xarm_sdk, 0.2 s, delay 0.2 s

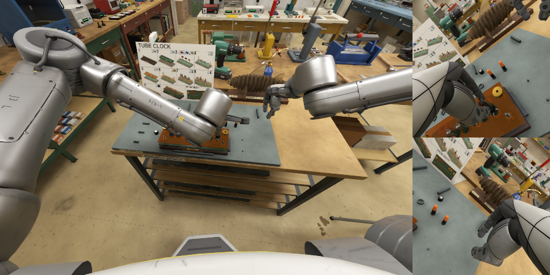R 567 -281 167, 0 0 -100, 100 -1 0, 10, tips 15 32 134, 17 70 135, 7 47 80, -11 43 71. L 528 -83 119, 2 0 -100, -98 18 -2, 5, tips 16 -37 134, 17 -66 135, 7 -49 67, -11 -47 59. Base. Head -4 50. Camera 132 -8 550, 64 -4 -77, -7 -100 0
right.set_servo_cartesian([566.7, -281.5, 167.4, -179.8, -0.3, 89.5])
right.set_gripper_position(86)
right.move_thumb(15.4, 31.6, 134.1)
right.move_index(16.6, 69.8, 135.1)
right.move_middle(6.5, 46.6, 80.1)
right.move_ring(-10.8, 43.2, 71.0)
left.set_servo_cartesian([528.0, -82.9, 118.8, -178.9, 0.0, -100.7])
left.set_gripper_position(40)
left.move_thumb(16.3, -36.5, 133.6)
left.move_index(16.7, -66.0, 135.2)
left.move_middle(7.5, -49.2, 66.8)
left.move_ring(-11.2, -47.2, 59.3)
base.move(0.0, 0.0, 0.0)
head.move(-4.1, 49.8)

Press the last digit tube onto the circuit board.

right.set_servo_cartesian([566.8, -281.5, 167.3, -179.8, -0.2, 89.5])
right.set_gripper_position(88)
right.move_thumb(15.2, 31.3, 134.2)
right.move_index(16.3, 70.2, 135.2)
right.move_middle(6.4, 46.6, 80.4)
right.move_ring(-11.2, 43.2, 71.2)
left.set_servo_cartesian([526.7, -81.5, 106.0, -177.7, -0.1, -99.4])
left.set_gripper_position(0)
left.move_thumb(17.4, -52.3, 128.4)
left.move_index(18.8, -50.7, 130.0)
left.move_middle(7.5, -49.2, 67.8)
left.move_ring(-11.2, -47.2, 60.3)
